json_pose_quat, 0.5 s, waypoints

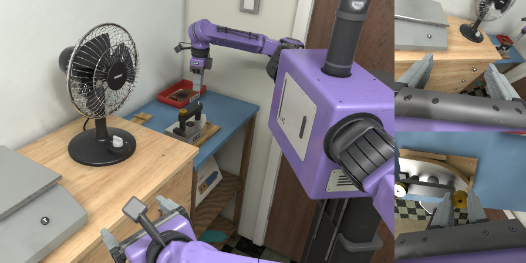R 287 -529 182, 1 0 -100, -37 -93 0, 27. L 511 301 321, 35 -87 -36, -87 -44 22, 94. Base. Camera 495 757 775, -14 -84 -52, -99 13 5
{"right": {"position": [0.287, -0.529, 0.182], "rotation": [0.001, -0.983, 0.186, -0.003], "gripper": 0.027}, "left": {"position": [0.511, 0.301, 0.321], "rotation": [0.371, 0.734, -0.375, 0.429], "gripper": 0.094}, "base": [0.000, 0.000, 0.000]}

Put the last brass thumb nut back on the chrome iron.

{"right": {"position": [0.277, -0.500, 0.186], "rotation": [0.002, -0.985, -0.171, 0.001], "gripper": 0.000}}
